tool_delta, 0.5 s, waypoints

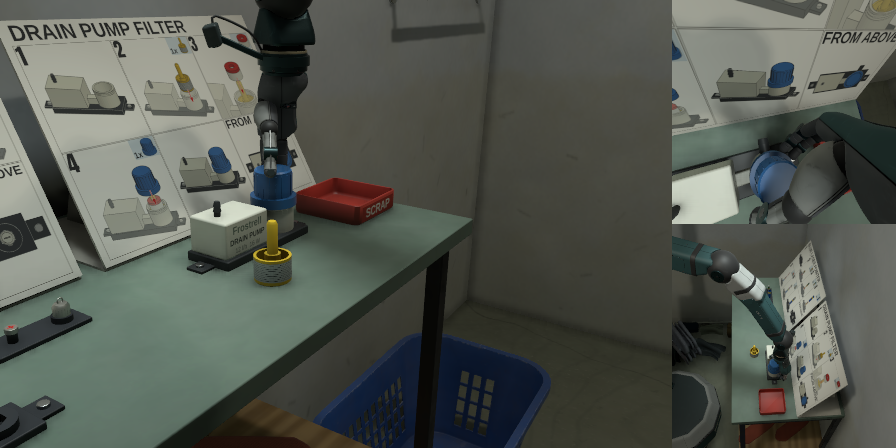R -78 228 805, 3 80 -60, -4 60 80, 72, tips 15 3 124, 21 90 125, 4 91 125. Base. Camera 1122, 1 33 94, 100 -2 0

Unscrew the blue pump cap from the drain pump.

R493499501500568590499t500500500i500500500m500500500 B500500500
